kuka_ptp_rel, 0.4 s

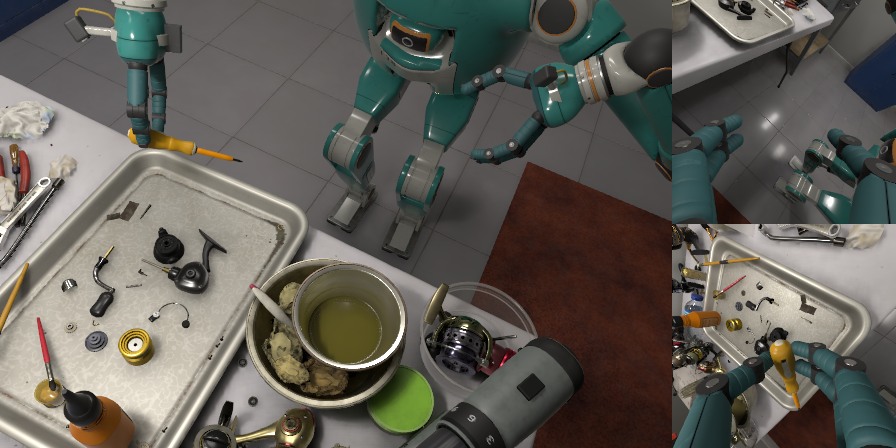R joints 122 63 -52 81 -99 89 12, 697 -174 892, 43 18 -89, -73 -51 -45, 17, tips 0 -18 145, 12 15 146, -12 18 146. L joints 46 70 30 136 -68 85 -73, 398 193 862, 24 -72 -65, -76 -55 34, 94, tips 0 58 146, 12 -53 147, -12 -53 147. Torso joints 230. Camera 1026 223 1375, -55 -20 -81, -46 88 9

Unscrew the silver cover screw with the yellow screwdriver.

R: PTP_REL {A1 -1.22, A2 1.63, A3 1.82, A4 4.06, A5 -2.36, A6 -7.35, A7 -10.65}
R: GRIP(2.3)
L: GRIP(81.3)
L: SET_thumb({thumb_x 0.0, thumb_y -4.9, thumb_z 0.0})
L: SET_index({index_x 0.0, index_y 5.7, index_z -0.1})
L: SET_middle({middle_x 0.0, middle_y 5.7, middle_z -0.1})
